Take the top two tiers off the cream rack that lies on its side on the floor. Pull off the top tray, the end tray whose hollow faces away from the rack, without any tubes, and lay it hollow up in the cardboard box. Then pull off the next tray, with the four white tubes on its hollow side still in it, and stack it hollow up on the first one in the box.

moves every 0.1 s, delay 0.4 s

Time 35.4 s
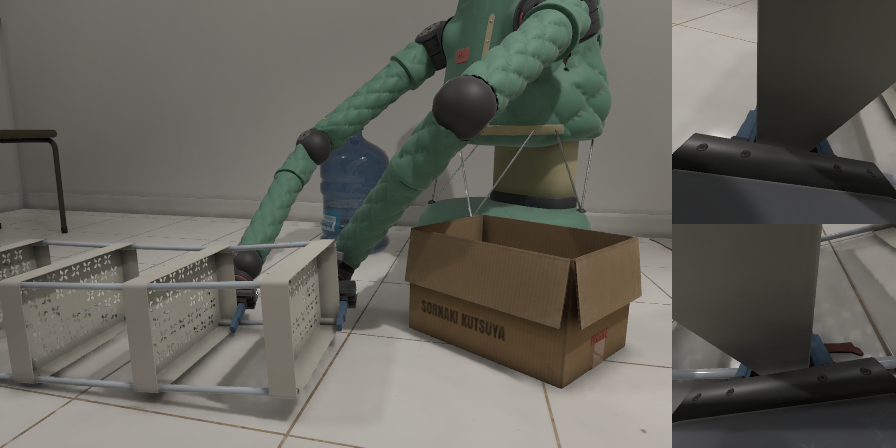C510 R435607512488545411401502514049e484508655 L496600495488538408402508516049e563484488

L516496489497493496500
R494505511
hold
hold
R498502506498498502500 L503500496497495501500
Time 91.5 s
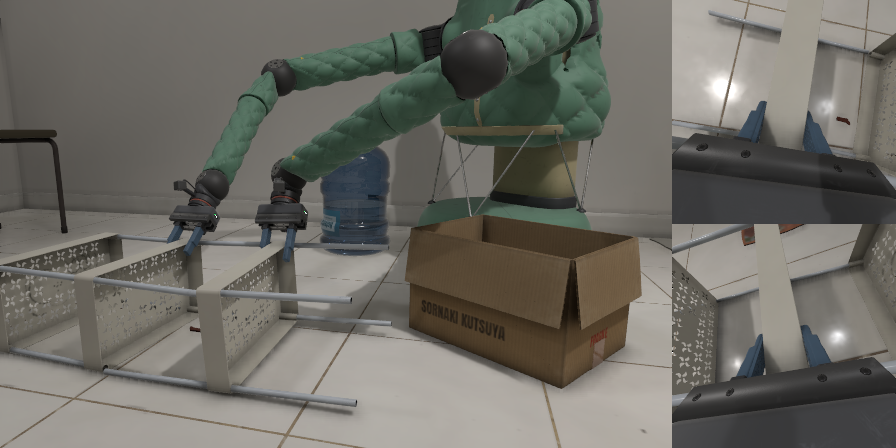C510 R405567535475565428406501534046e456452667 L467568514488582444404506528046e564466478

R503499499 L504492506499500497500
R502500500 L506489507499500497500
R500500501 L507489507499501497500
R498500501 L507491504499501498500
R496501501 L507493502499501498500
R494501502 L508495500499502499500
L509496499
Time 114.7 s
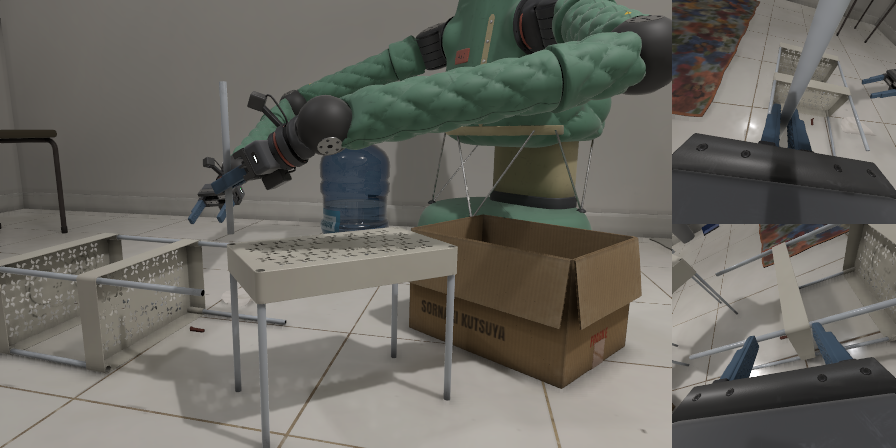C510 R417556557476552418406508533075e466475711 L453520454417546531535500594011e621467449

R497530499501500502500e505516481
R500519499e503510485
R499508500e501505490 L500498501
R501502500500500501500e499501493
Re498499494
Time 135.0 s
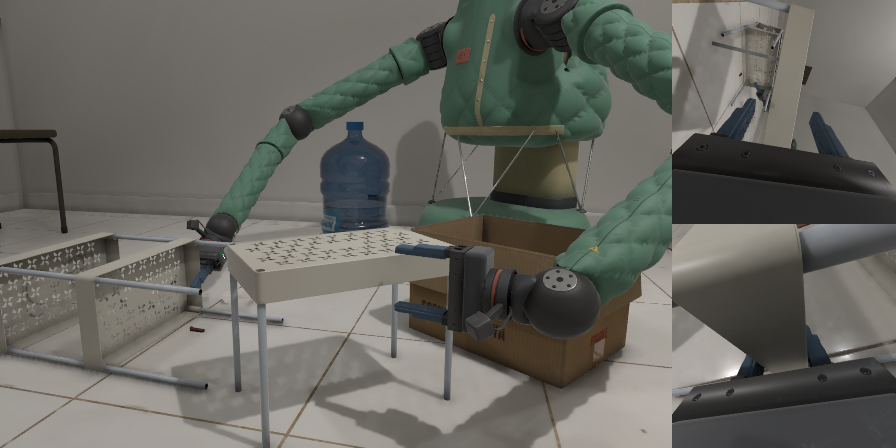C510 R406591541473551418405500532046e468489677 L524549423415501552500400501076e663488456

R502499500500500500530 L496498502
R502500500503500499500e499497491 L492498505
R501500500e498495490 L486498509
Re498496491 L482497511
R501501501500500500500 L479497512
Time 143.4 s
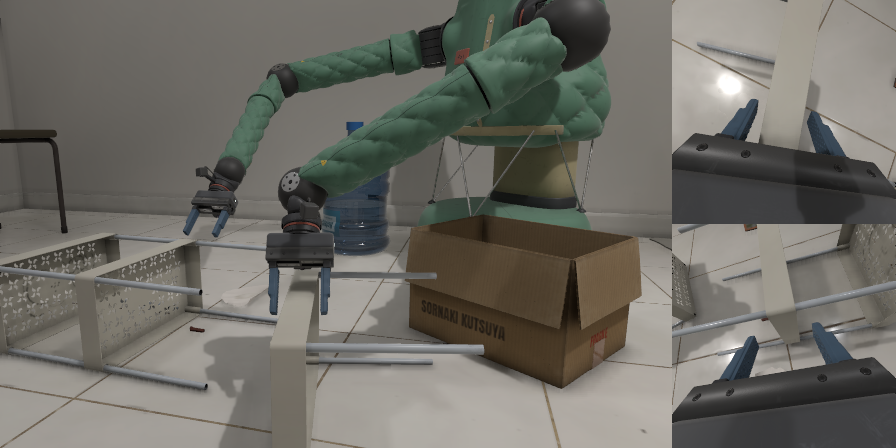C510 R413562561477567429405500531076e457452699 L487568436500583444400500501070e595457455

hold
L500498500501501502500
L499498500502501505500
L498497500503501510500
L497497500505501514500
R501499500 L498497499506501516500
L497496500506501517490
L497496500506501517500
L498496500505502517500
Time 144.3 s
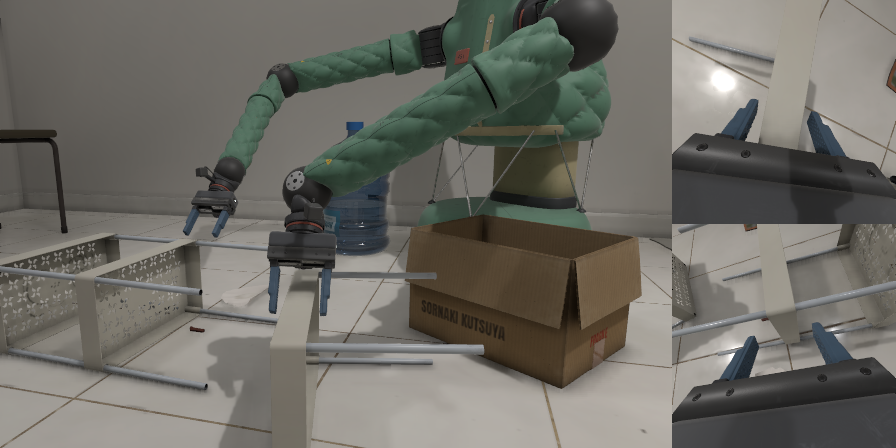C510 R413562561477567429405500531076e457452699 L486568436491584446400490502070e601457453

L499496500504502518500
L500497501504503518500e524508496
L501496500504503518500
L501496502504503518500
L502496501504503518500
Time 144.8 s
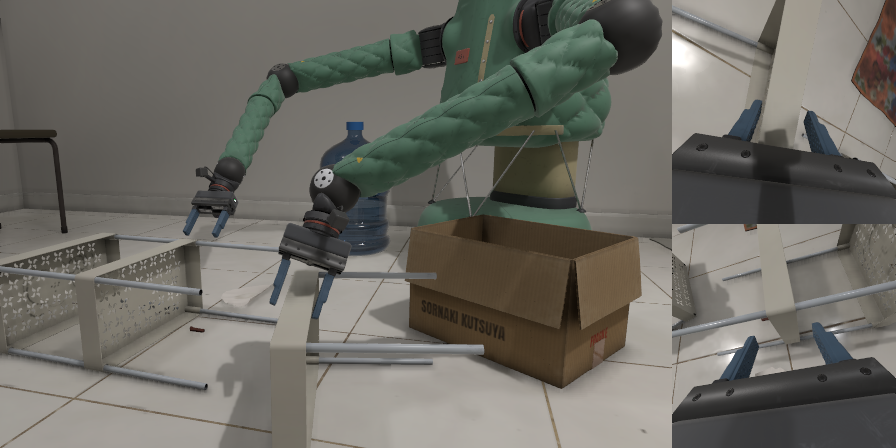C510 R413562561477567429405500531076e457452699 L485567435464582455408461502060e615460449

L502496501503503518500
L502495501503503517500
L502496501503502516500
L501496501502502513500
L502497501501501508500
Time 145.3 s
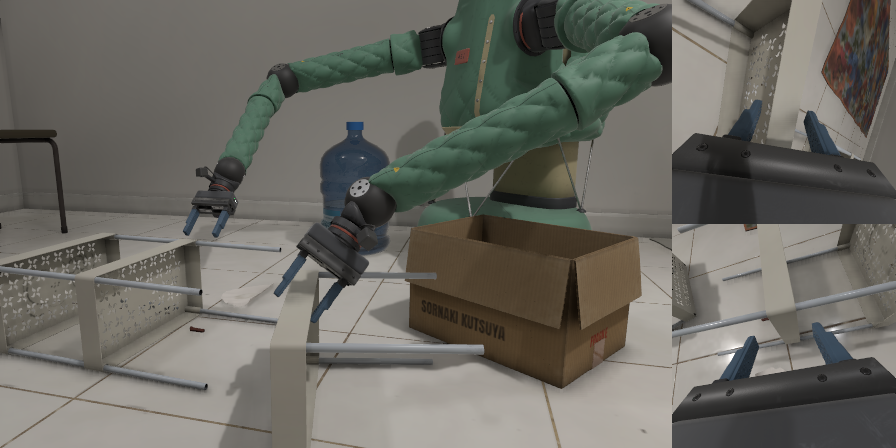C510 R413562561477567429405500531076e457452699 L485566436437569463426433502060e631467448

hold
hold
hold
hold
L501500501
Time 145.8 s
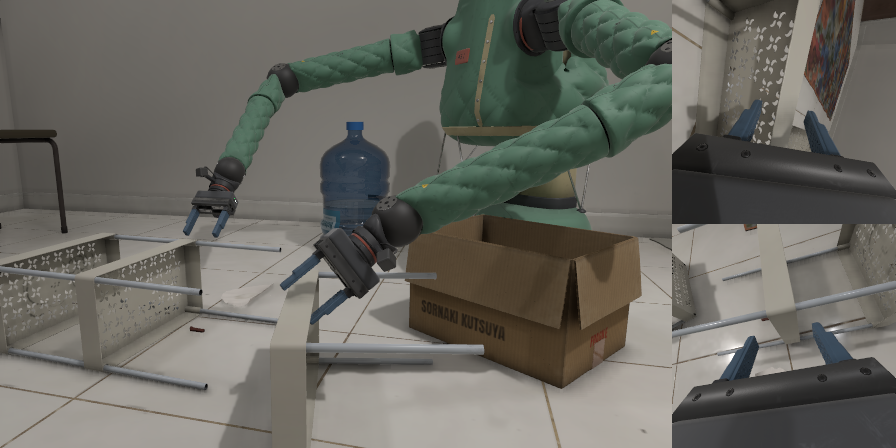C510 R413562561477567429405500531076e457452699 L486565436423555468442419501060e640475450

L502500501500500500460
L501500501500500500460
L500499500500500500460
L500498501500500500460
L501498500500500500470
R501499500
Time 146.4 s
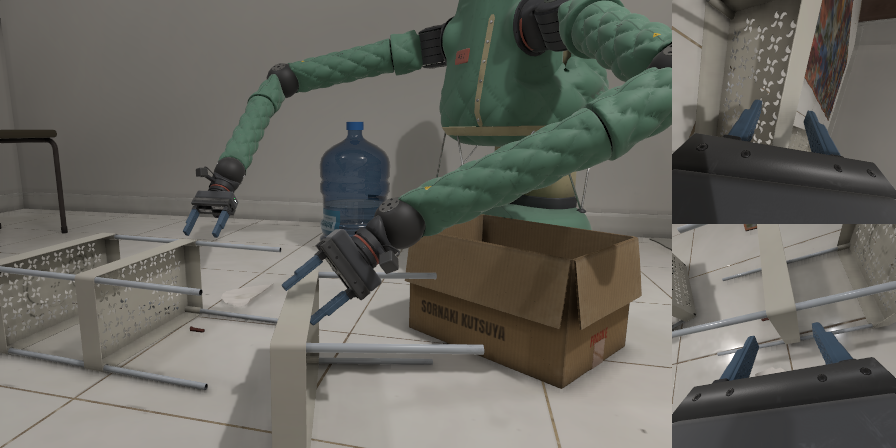C510 R413562561477567429405500531076e457452699 L486565436423555468442419501060e640476450

L501501500
hold
hold
L501496501
L500495500
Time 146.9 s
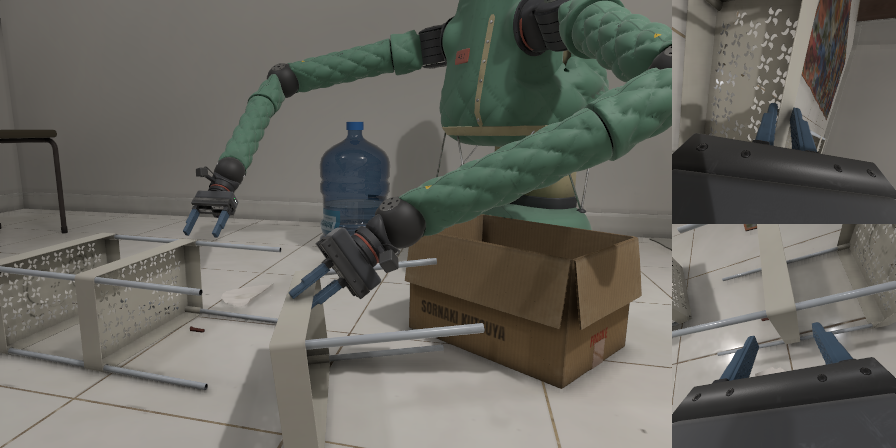C510 R413562561477567429405500531076e457452699 L486565436422554468443418501005e640476450

L500495500
L501494501
L501494501
L500494501
hold
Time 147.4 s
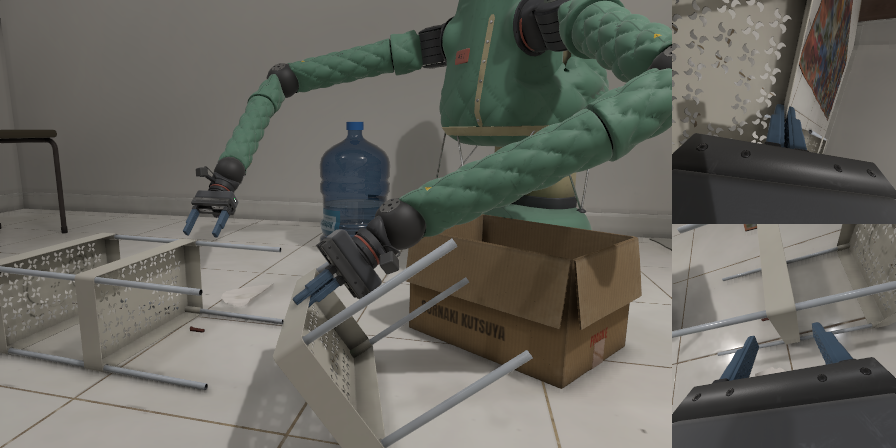C510 R413562561477567429405500531076e457452699 L486565436423554468442418501003e640476450

hold
hold
R501498500 L501496500
R501494500e500498494 L501493500e495496501
R501489500e500492494 L500488500e495491501
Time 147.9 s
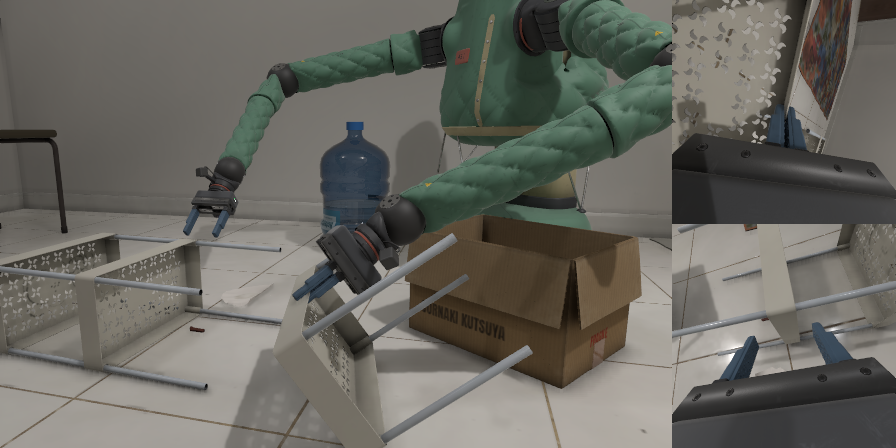C510 R413562561477567429405500531076e457452699 L486563436423554468442418501003e640475449

R501484501e499486493 L500482501e495487501
R501480500e499481493 L501479501e495483501
R500475500e499477493 L501475500e495479500
R500471500e498474493 L500470500e496476500
R501474501e499475493 L500473501e496478500
R501475500e499476493 L500473501e495478500
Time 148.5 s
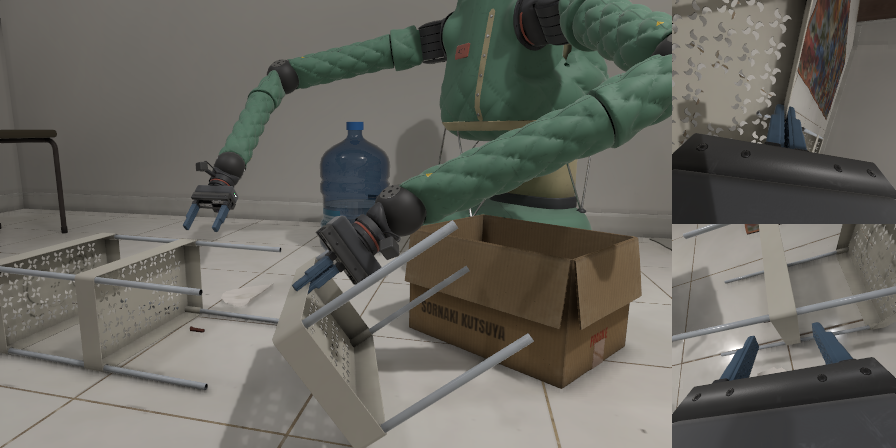C510 R413557561477567429405500531076e457448699 L486558436423554468442418501003e641471449

R501479500e499479492 L501478500e495481501
R501478500e499479492 L501477500e495480501
R501477501e499478492 L501477500e495480501
R501477501e499477492 L500475500e495479501
R501476500e499477492 L500475500e495479501
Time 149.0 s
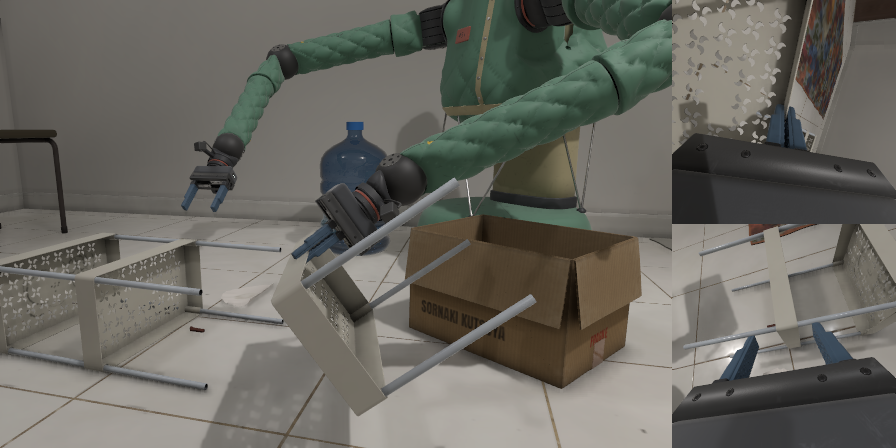C510 R413543561477567429405500531076e457434700 L486544436423554468442418501003e641457449

R501476500e499477492 L501475501e494479501
R501476500e499477492 L501475501e495478501
R501476501e499476492 L501475501e494478501
R502477501e499476491 L500476501e494479501
R501475500e499475492 L500474501e494478501
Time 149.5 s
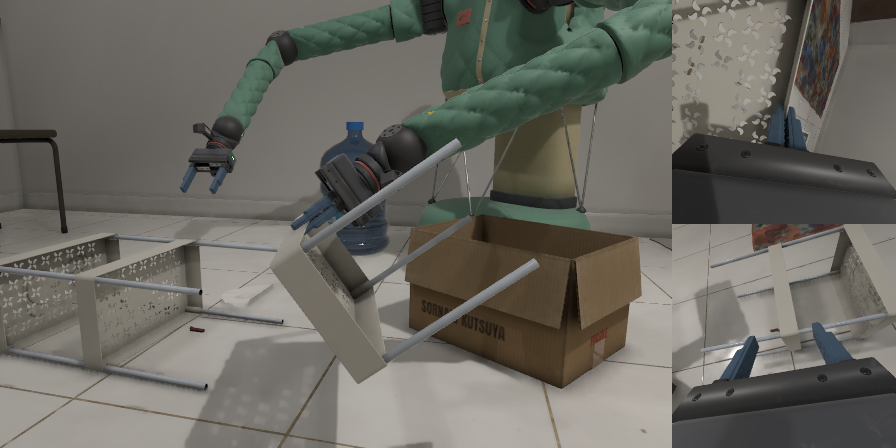C510 R413531561477567429405500531076e457422700 L486532436423554468442418501003e641445449

R501476500e499477491 L501475500e494479501
R501476501e499476491 L501475500e494478501
R501475501e498475491 L501474501e494478501
R501475500e498475491 L500473501e494478500
R501480501e499480491 L501478501e494482501
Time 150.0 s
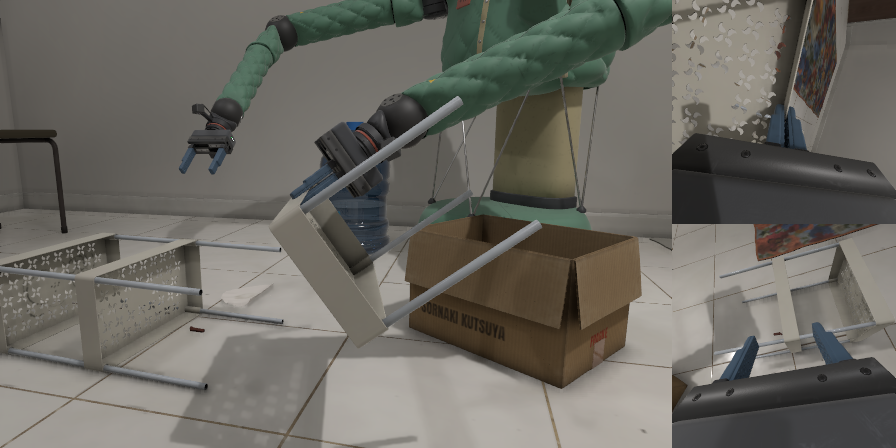C510 R413519561477567429405500531076e457410700 L486520436423554468442418501003e641433449

R501480501e499479491 L500479500e493482501
R501479501e499478491 L500478500e493481501
R502481500e499481490 L501480501e493483502
R502487500e499485489 L501486501e493487502
R501492500e499491489 L501492501e492493502
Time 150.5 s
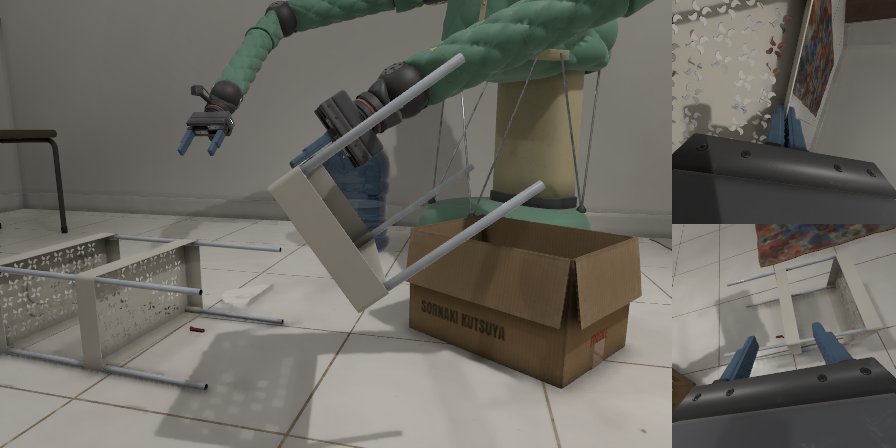C510 R413507561477567429405500531076e457398700 L486509436423554468442418501003e641421449

Re499496491
hold
hold
L500496501
hold
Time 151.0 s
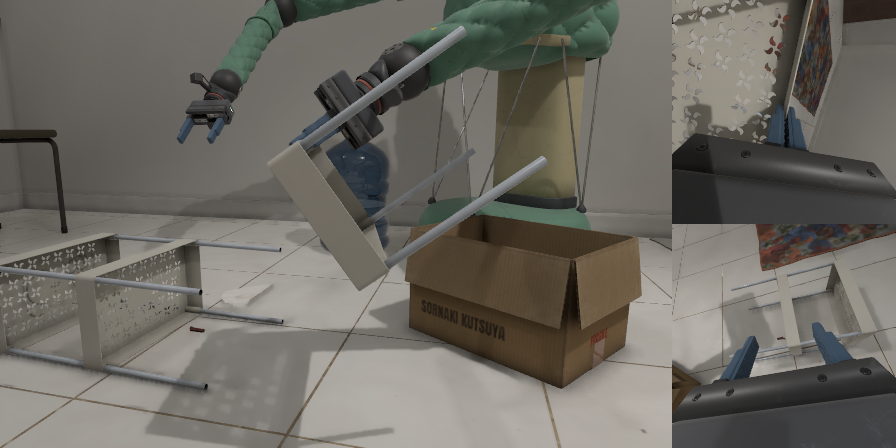C510 R413502561477567429405500531076e457393699 L486503436423554468442418501003e641415449

L502497502500499499500
L505497505500497497500
L512497509501495495500
L523498514502494491500
L533499519504492488500
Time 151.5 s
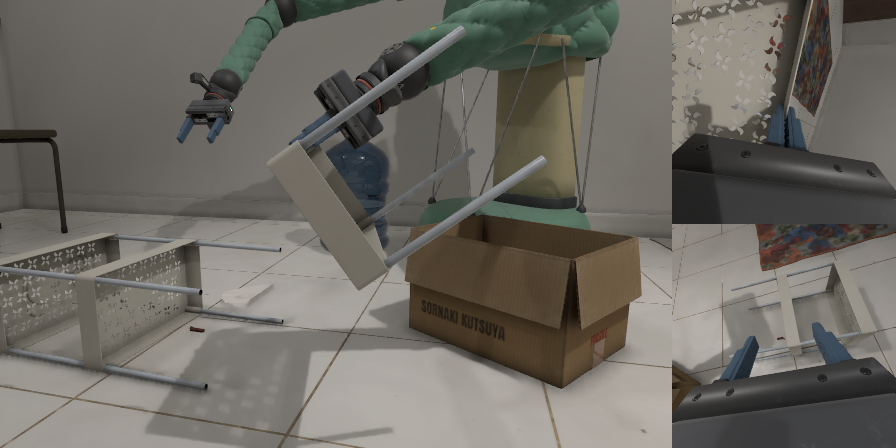C510 R413502561477567429405500531076e457393700 L486503436423555467442418500003e641415449

L539500522505491486500
L541501525505490485500
L542502525505490484500e502488496
L542501526506490484500e500490497
L542500525506490484500e501493498
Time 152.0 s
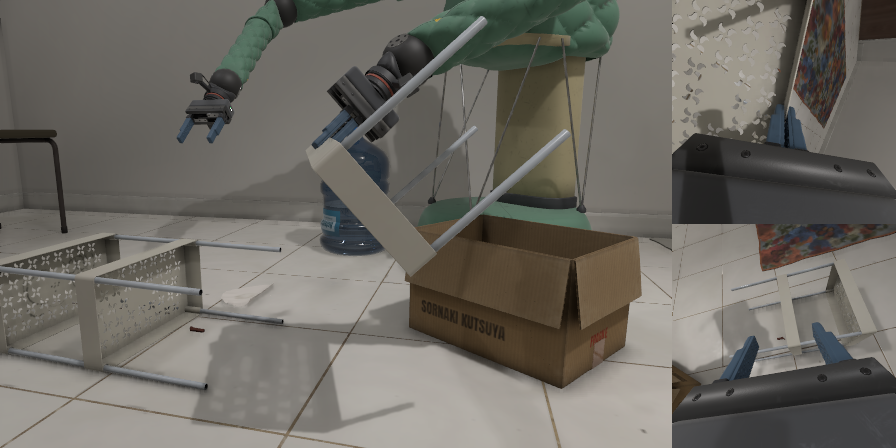C510 R413502561477567429405500531076e457393700 L499504444438568462430429488003e644408447

L544500525506490484500e501495499
L544501526505490484500e500497499
L544504527505490485500
R501499501 L544510528505491487500
L545515528504493489500
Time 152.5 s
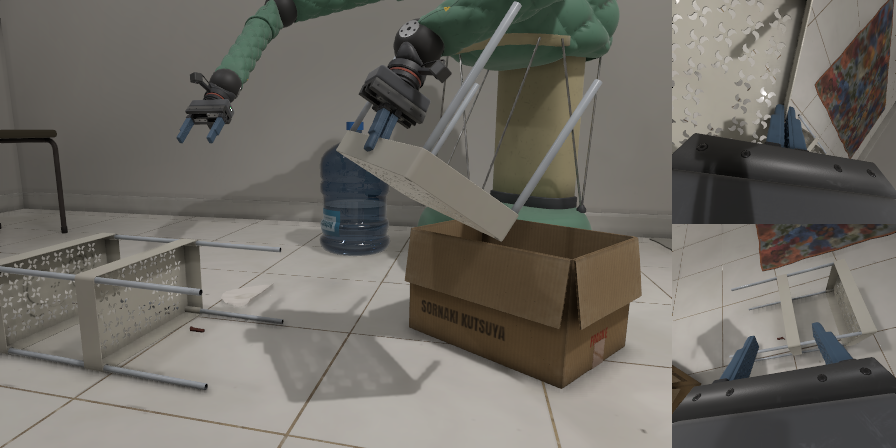C510 R413502561477567429405500531076e457392699 L521505457466585460418453468003e648403445

L545520528503494490500e504507502
L546523529503495491500e504509503
L544523528503495492500e505510503
L546524529504495491500e505513504
L545524529503495491500e503513504
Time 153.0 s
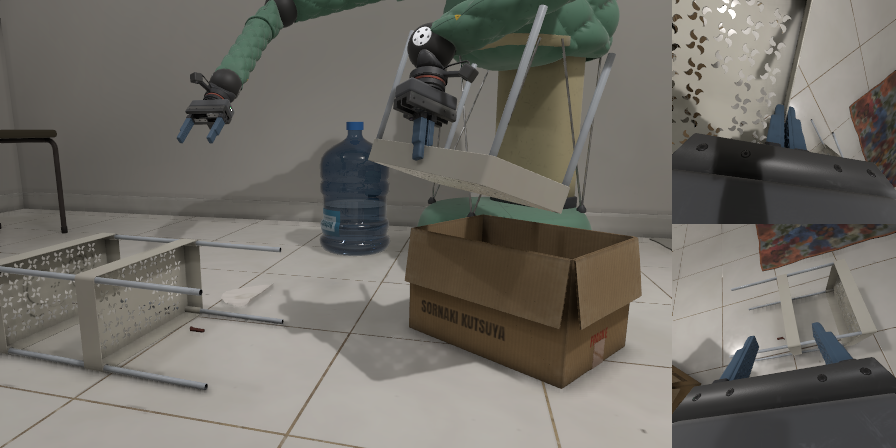C510 R413502561477567429405500531076e457392699 L545512472491593464416474452003e652404446

L544523529503495492500e503512504
L545523529503495492500e504512504
L543522528503495492500e503514505
L541521528503495492500e502514505
L535517523503496493500e501511504
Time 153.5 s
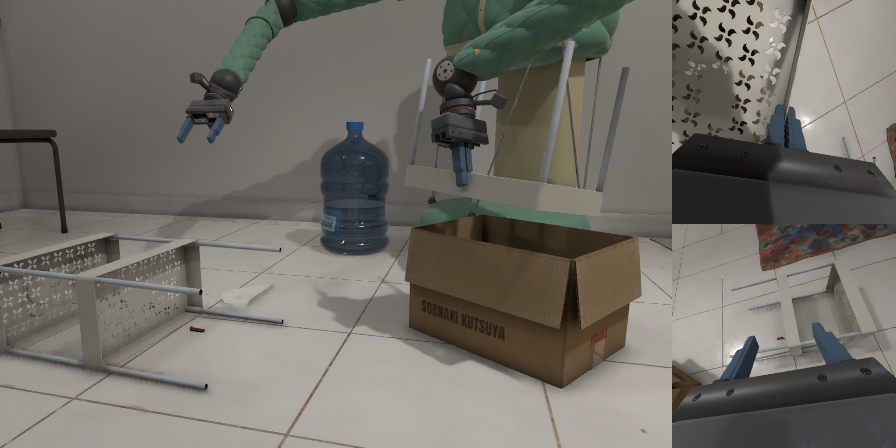C510 R413502561477567429405500531076e457392699 L568526486508595468419488443003e656410448

L524511515502497495500
L514506509
L506501504501500498500
hold
hold
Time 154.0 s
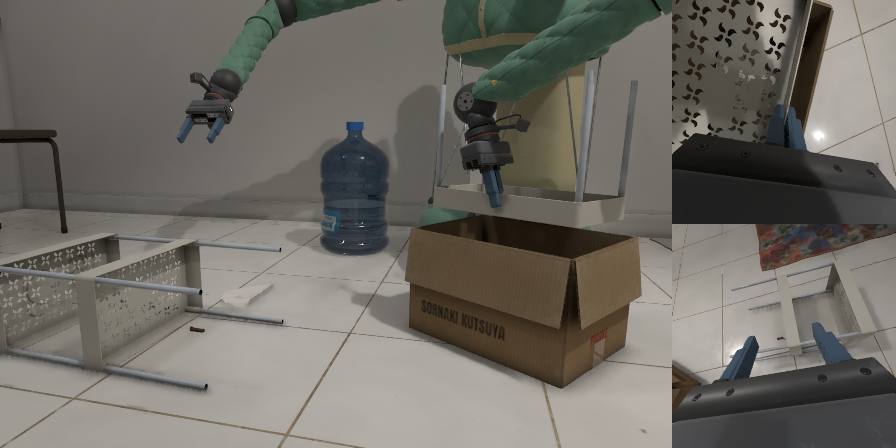C510 R413502561477567429405500531076e457392699 L587536498521594474423499437003e659415450

hold
L500499501
L500502502
L500507503
L500512503501500499500
L500522502
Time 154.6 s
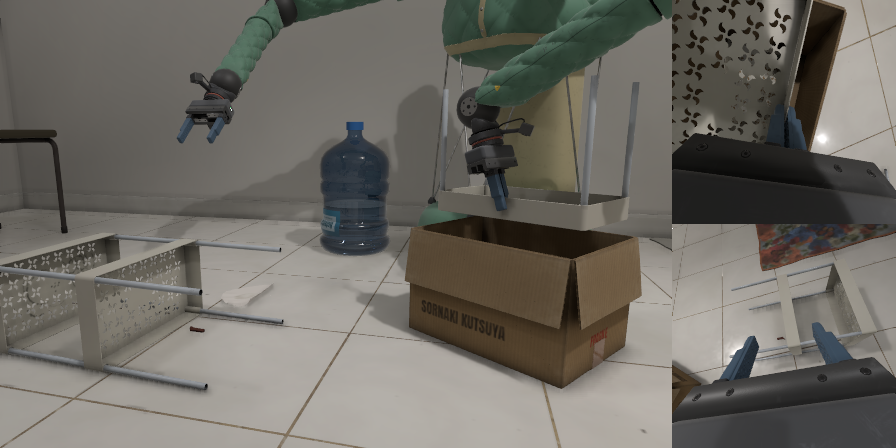C510 R413502561477567429405500531076e457392699 L588537499522594474423500437003e659416450

L500532501
L501539501
L501542501e483523510
L500543501e482524511
L499544501e482525512
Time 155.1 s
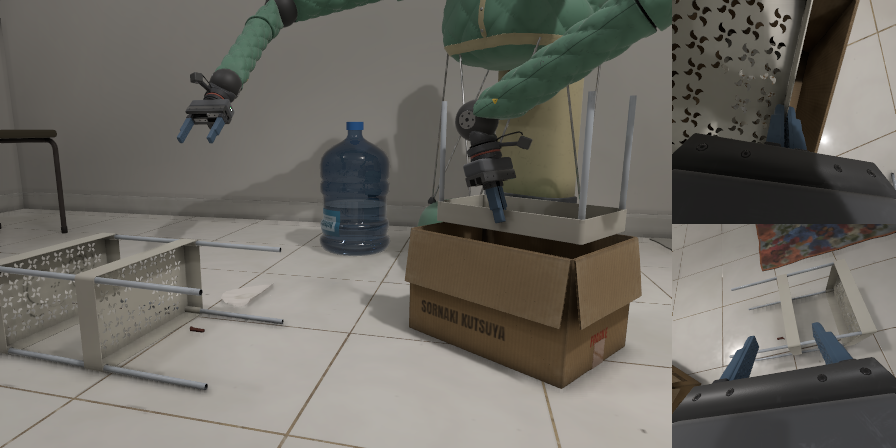C510 R413502561477567429405500531076e457392699 L588548500522594475423501437003e656421452

L500544501e483526514
L501542501e484526515
L500540501e485525515
L500536501e486523514
L500527501e488518512
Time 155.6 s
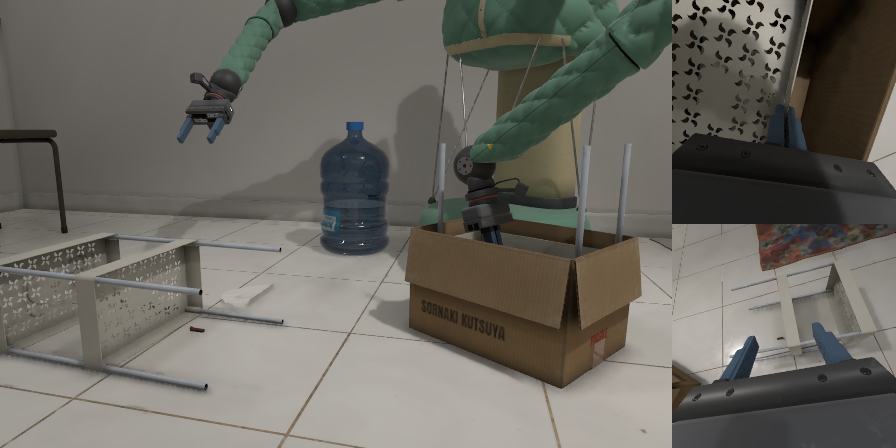C510 R413502561477567429405500531076e457392699 L588572500522594475423501437003e649434458

L501518501e491512509
L501511500
L499508501
L500505501
L501503500
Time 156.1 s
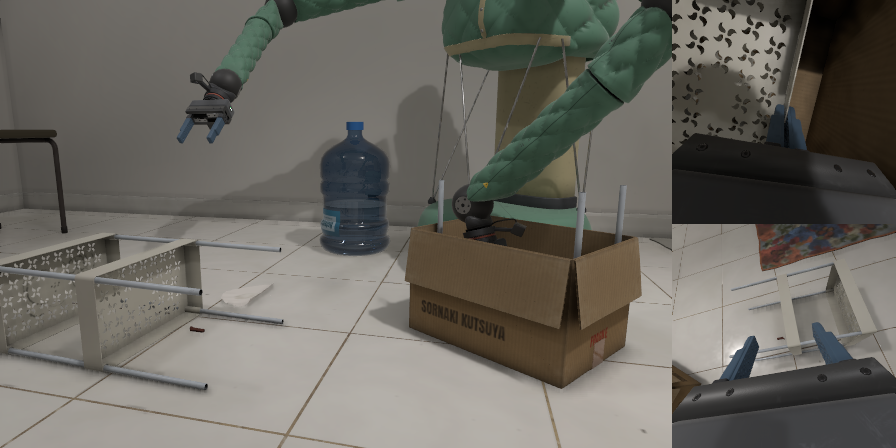C510 R413502561477567429405500531076e457392699 L589589500522594474423501437003e643444464

hold
hold
hold
L500498500
L500500500500500500517
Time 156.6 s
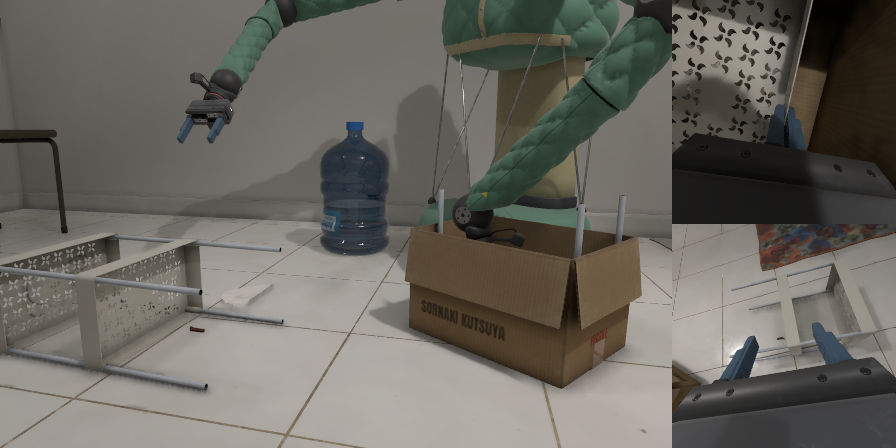C510 R413502561477567429405500531076e457392699 L588593500522594475423501437003e642446466

hold
hold
hold
L500498500
L500495500
L500491500
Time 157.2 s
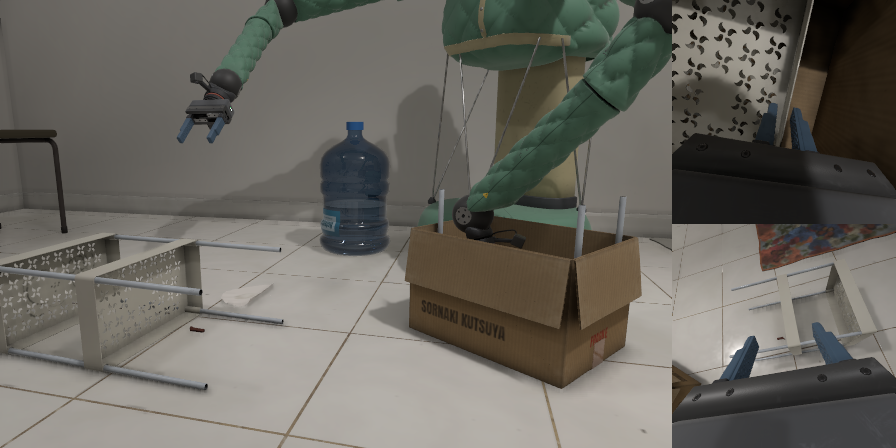C510 R413502561477567429405500531076e457392699 L588593500522594475423501437020e642446466

L501484500
L501477500
L500468500
L499460500e507480487
L500453499e509476485
L501449500e511474485
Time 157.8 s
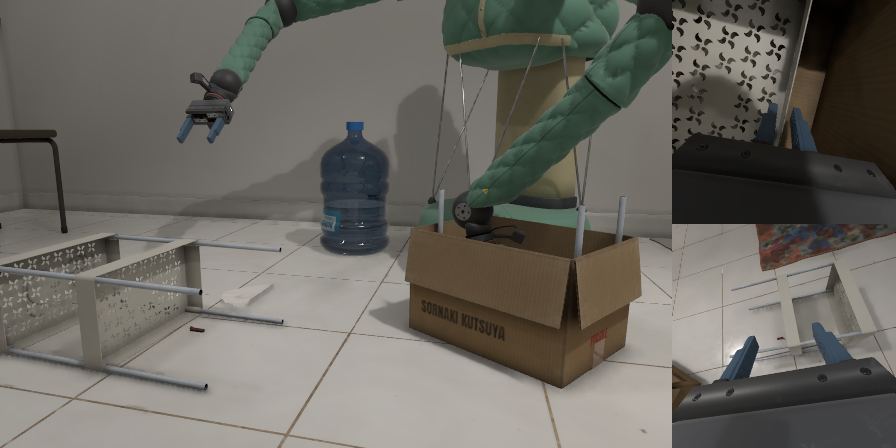C510 R413502561477567429405500531076e457392699 L589589500522594475423501437020e644443464

L501448500e512474486
L500448500e512475487
L500448500e512476489
L500446500e512475489
L501447500e512475490
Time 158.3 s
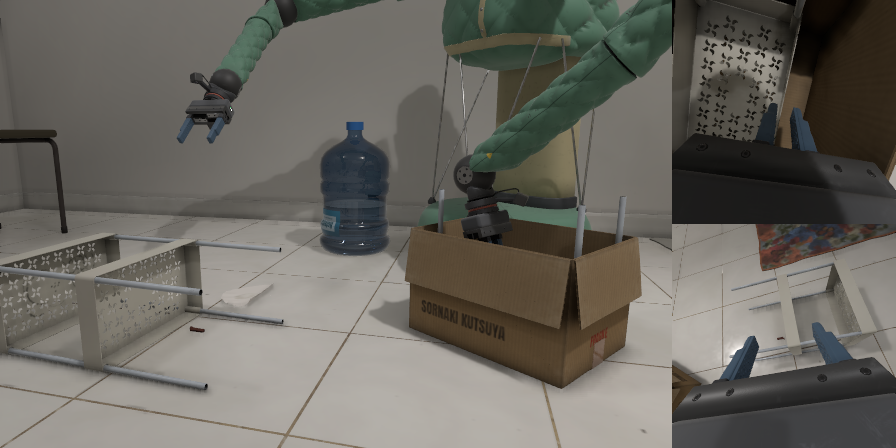C510 R413502561477567429405500531076e457392699 L589566500522594475423501437020e651429456

L500448500499500500540e512477491
L500448500499500500540e512478493
L500448500500499500540e511477493
L500450500500499499540
L500454499500500499531
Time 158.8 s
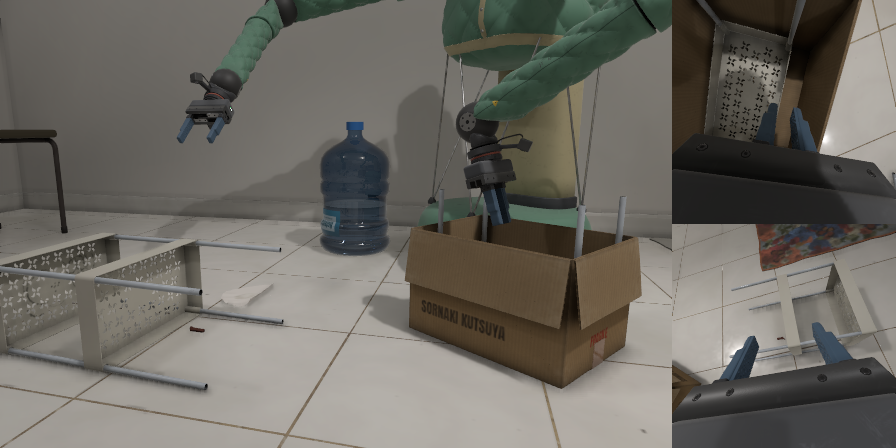C510 R413502561477567429405500531076e457392699 L589539500522594475423501437020e659415450

L501466500
L501478501
L500489500
L500495500
hold
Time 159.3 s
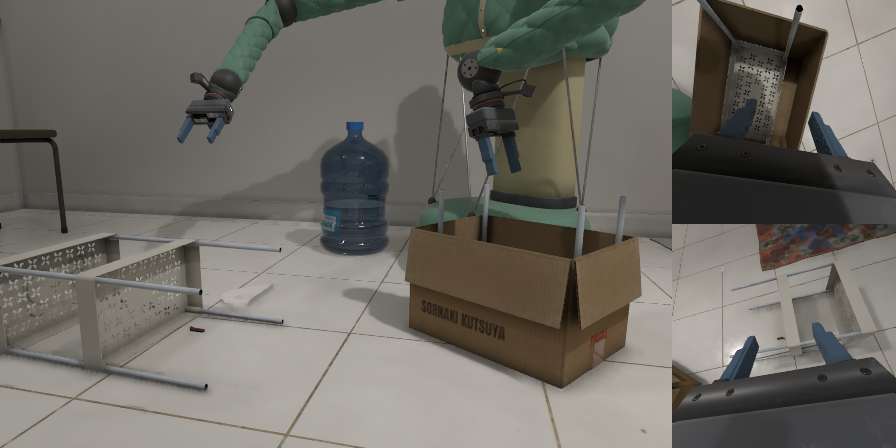C510 R413502561477567429405500531076e457392699 L588514500522594475423501437076e666404447

hold
hold
L500499501
hold
L499499501
L500499501
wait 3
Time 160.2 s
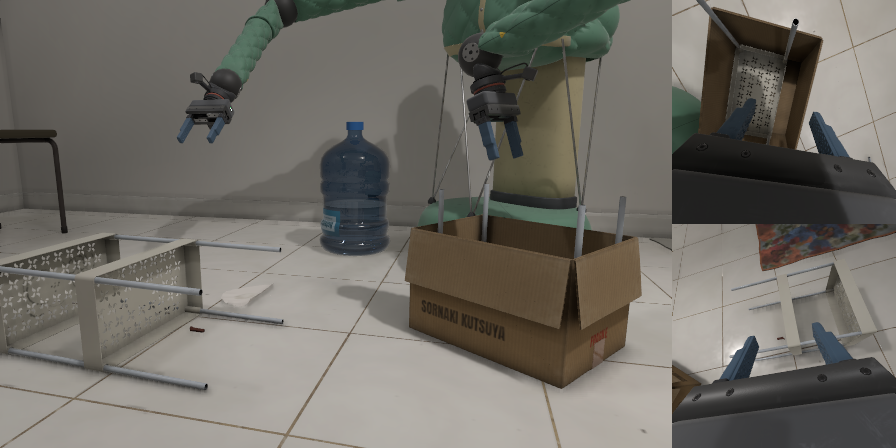C510 R413502561477567429405500531076e457393699 L588511500522594475423501437076e666404447

hold
hold
hold
hold
hold
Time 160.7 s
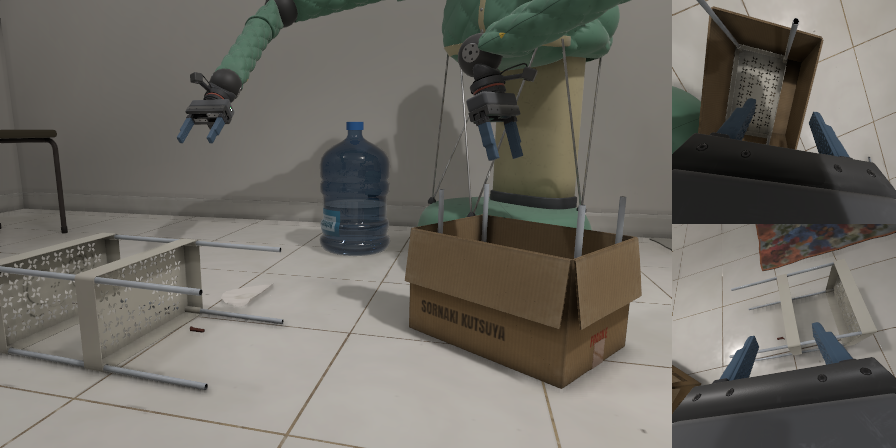C510 R413502561477567429405500531076e457393699 L588511500522594475423501437076e666404447

hold
hold
hold
